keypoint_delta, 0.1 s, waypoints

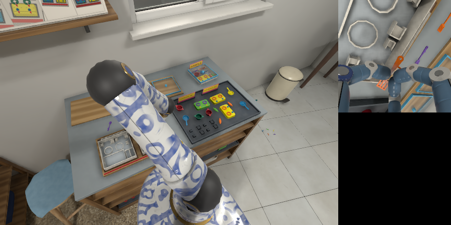R -85 714 497, -28 89 35, -38 -44 81, 4, tips 0 -15 133, 6 4 132, -7 4 132. Base. Camera 781, 0 79 61, 100 0 0

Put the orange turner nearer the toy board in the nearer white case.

R497514497498499502501503495t500504498i497497497m503498497 B500500500
